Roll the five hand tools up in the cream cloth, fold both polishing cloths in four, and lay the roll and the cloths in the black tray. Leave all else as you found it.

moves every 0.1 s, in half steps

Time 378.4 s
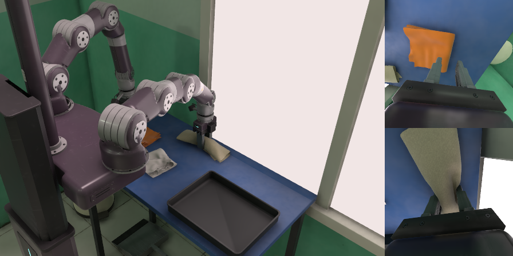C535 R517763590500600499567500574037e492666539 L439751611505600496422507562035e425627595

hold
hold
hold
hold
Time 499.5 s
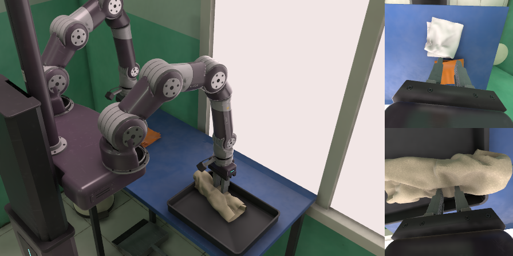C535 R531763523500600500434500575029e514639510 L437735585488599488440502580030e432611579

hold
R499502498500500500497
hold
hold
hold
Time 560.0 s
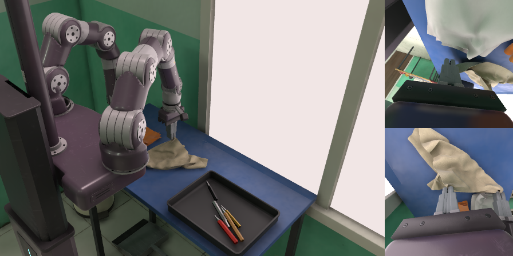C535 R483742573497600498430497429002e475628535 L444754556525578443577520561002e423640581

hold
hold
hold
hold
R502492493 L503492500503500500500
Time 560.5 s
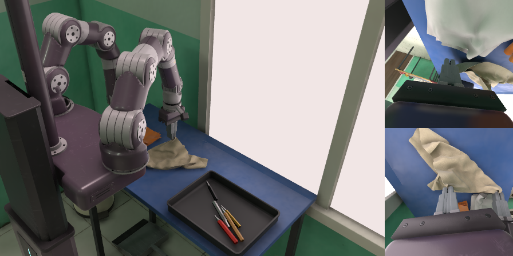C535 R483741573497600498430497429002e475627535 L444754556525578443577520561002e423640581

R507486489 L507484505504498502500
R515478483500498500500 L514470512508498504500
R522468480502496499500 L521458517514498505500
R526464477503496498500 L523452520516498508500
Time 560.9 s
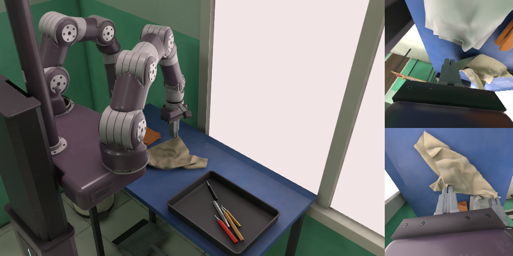C535 R487736570498600499431497428002e477623532 L447748559524583449575517564002e424632577

R526462475502496499500 L523452520516496508500
R526462475502494499500 L523450523515496506500
R527462476502494499500 L523450523515498506500
R527464476502496499500 L523450523516498508500
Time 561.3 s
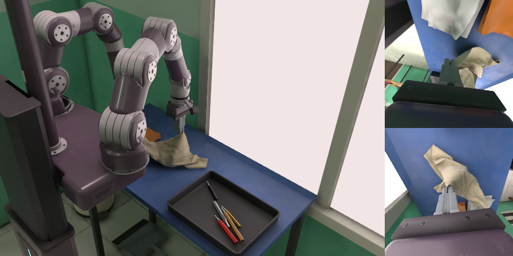C535 R492729566499600501433500426002e479615526 L451739564521589459573513567002e425620571

R527464476503496500500 L523450523516498508500
R524462476503496500500 L523450523515496506500
R524460479502496499500 L523450523515496506500
R524458482503494498500 L523450523516498508500
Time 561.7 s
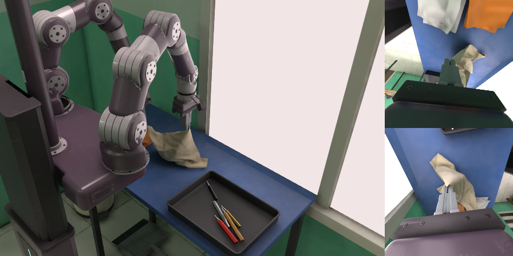C535 R498720561499600503436501423002e481608520 L457726570517595472570508571002e425609566

R522458483503494498500 L523450523516498508500
R522458486503496498500 L522448521515496503500
R521456488505496493500 L523446520517496499500
R521454491508496491500 L523446520516498495500
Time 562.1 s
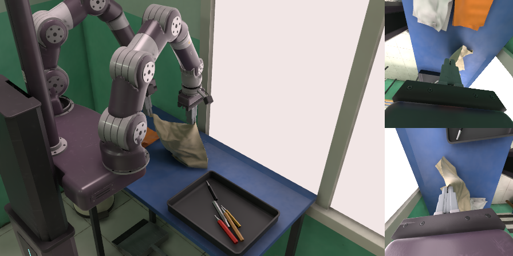C535 R503711558501600507439506421002e481602513 L462715575515598485568501573002e424601560

R521452494510496490500 L523446520514498492500
R520450497510494490500 L523446520513498490500
R520448500511494489500 L524446522514498489500
R520448502511496489500 L523446520514498489500
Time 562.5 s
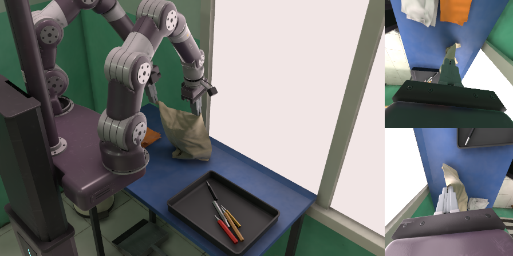C535 R508701557509598515443517420002e479595506 L468704580522597495567488573002e419595556

R518448504511496489500 L522444518514498489500
R517448502511494489500 L522444518514498489500
R518446504511494489500 L523444520514498489500
R518446504510496490500 L523444520515498490500
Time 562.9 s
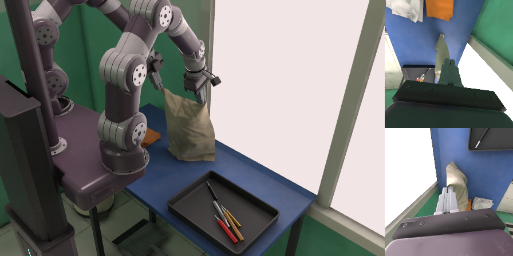C535 R512689558516596524448529420002e476590498 L473692584530595506564475572002e414590551

R517446505510496490500 L523442520515498490500
R515446503511494489500 L522444518513498490500
R517446502511494489500 L523444520514498489500
R517446502511496489500 L520444520514498489500
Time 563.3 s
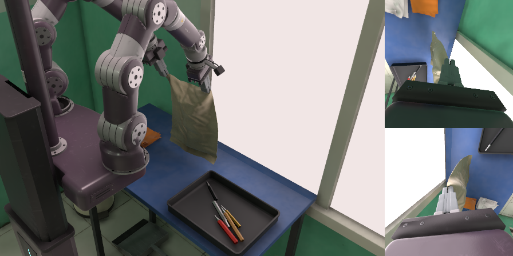C535 R516678559523592533453539421002e473586492 L478680589536592516561463570002e410587548

R518446504511496489500 L520442520514498489500
R517448505511496489500 L522444518514498489500
R515452503511496491500 L521450517514500492500
R510464500509496493500 L514462512511500494500
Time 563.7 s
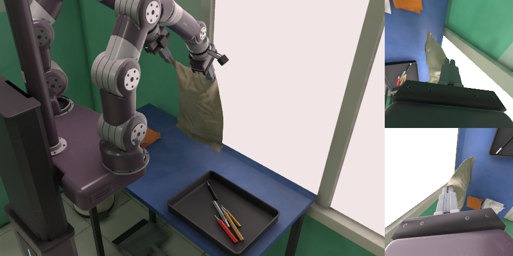C535 R520667560528587541459549423002e470584486 L483668593543587526557452566002e407585545

R506476501505498493500 L508474507506498495500
L502486503
R500494500
R499498498
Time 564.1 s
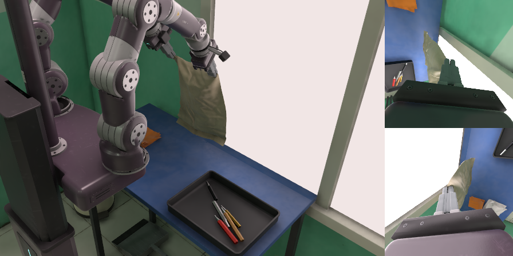C535 R521664560530585543461552424002e469583485 L484665594544585528556449565002e407584544

hold
L499498498
hold
hold
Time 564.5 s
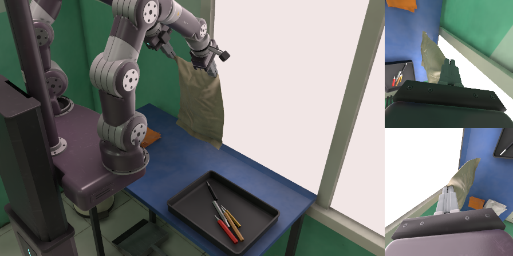C535 R521664560530585543461552424002e469583485 L484665594544585528556449566002e407584545

hold
hold
hold
hold
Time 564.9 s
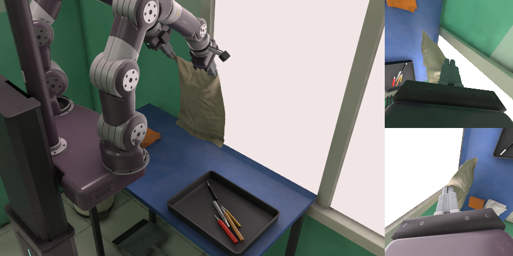C535 R521664560530585543461552424002e469583485 L484665594544585528556449566002e407584545

hold
hold
hold
hold
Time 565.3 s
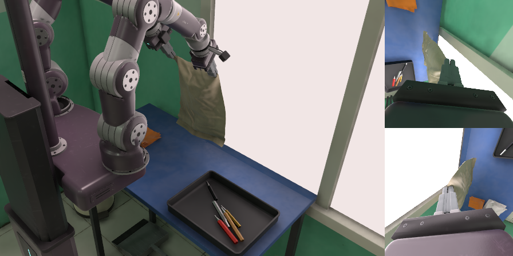C535 R521664560530585543461552424002e469583485 L484665594544585528556449566002e407584545

hold
hold
hold
hold
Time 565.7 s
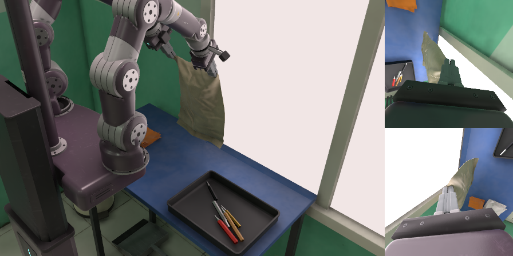C535 R521664560530585543461552424002e469583485 L484665594544585528556449566002e407584545

hold
hold
hold
hold
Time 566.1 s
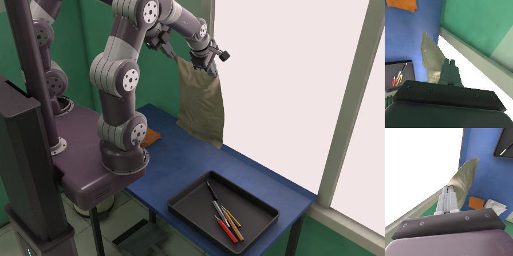C535 R521664560530585543461552424002e469583485 L484665594544585528556449566002e407584545

R494500492501500502500 L492500493
R485504484500500503500 L483504485498500501500
R473506473497502505500 L472506474497502505500
R464510464493504508500 L463510466495502509500
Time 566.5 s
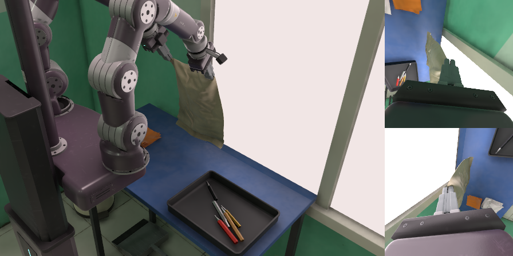C535 R517665556528587541459550424002e468582483 L480666591542587527558452566002e405584543

R460512458492504509500e485488481 L456512460493500511500e482486486
R458514456490504510500 L455514459492500509500
R458514456490502510500 L456514460492500509500
R457514458493502511500 L456516460493500511500
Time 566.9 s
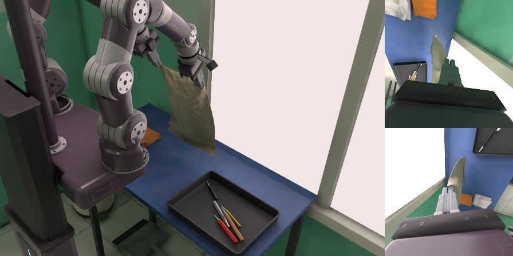C535 R508669547523591535454542422002e464581478 L471670582536591522561459568002e400581540

R457514458493504511500 L455514459493500511500
R458516456490504510500 L455514459491502512500
R458516456490502510500 L456516460492502509500
R460518458492502509500 L458520459492500509500
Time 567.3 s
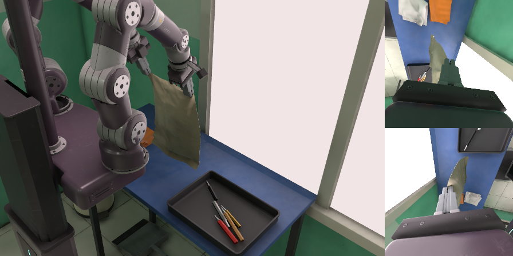C535 R499672538517594529449534421002e460580473 L461673574530594517564467570002e395581536

R461520460491500507500 L459522461493500511500
R462522458491500507500 L461522460493500511500
R462522458491500507500e495502491 L461522460492500509500e499478498
R461522460491500507500 L459522461493500508500
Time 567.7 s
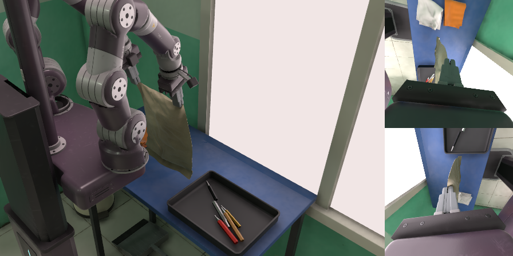C535 R491677529512597523447526419002e458580469 L452678565523597512565475572002e392579534

R461522460491500507500 L462524461493502508500
R462524458492500506500 L462524461492500509500
R467530465492500506500 L466530466493500508500
R475538474494498505500 L475538474495500507500
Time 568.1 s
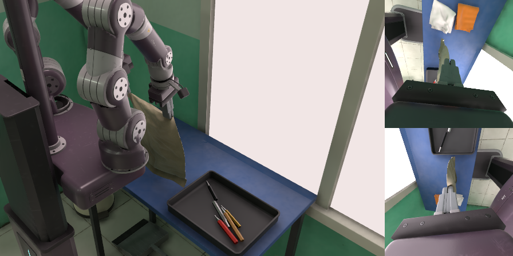C535 R484683522509598518446520418002e457579467 L445683558519598508567481572002e390578533

R495542494495498504500e522496544 L493542495497500505500e512504506
R514542515e518496536 L514542515e557508527
R528536529497500500500e535508564 L529536531500500503500e544500521
R536528536e522498541 L537528537e564510534
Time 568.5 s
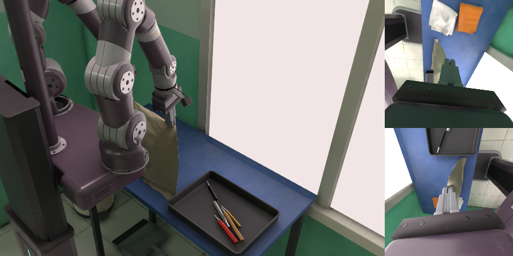C535 R487692524507599515447516417002e462580477 L448693561515599507567484572002e400581538

R537526537497500500500e536512563 L537526537501500502500e541500524
R536528536e526504543 L536526536501500502500e560516534
R533532533e538518559 L533530533501500502500e538506523
R531534529498500501500e537520557 L532536531e554524534
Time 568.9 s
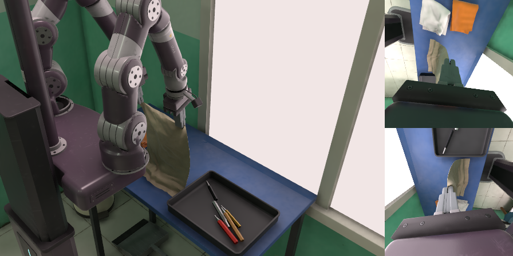C535 R494699532507599513447515417002e470584490 L456700568514599507568486572002e412584545

R531538529e536526553 L529538531501500502500e557524537
R529538528499500498500e531528547 L529538528
R528538526e530530545 L529538528500500500500
R527538527500502500500 L527538527500500500500
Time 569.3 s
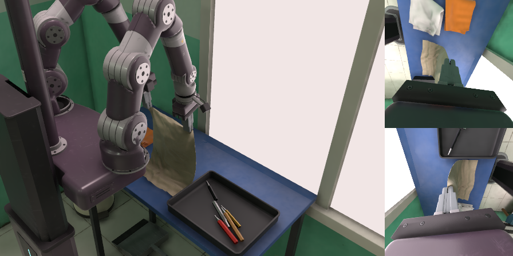C535 R501708538506599512447513417002e478590501 L462709575512599506568487572002e423591553

R527538527500502500500 L527538527501500502500
R527538527499500498500 L528538526
R528538526 L529538528500500500500
R528538526500500500500 L528538529500500500500
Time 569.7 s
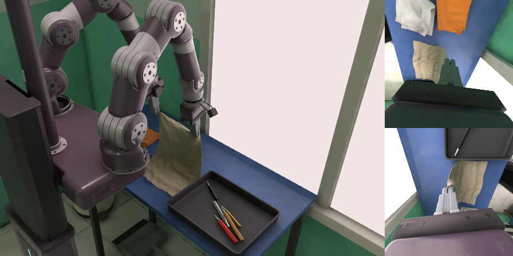C535 R507717544506599511446512417002e485598510 L469718581511599506568488572002e432599559

R527538527498500501500 L527538527
R527538527 L528538526501500502500
R528538526499500498500 L528538526500500503500
R527538525 L527538527
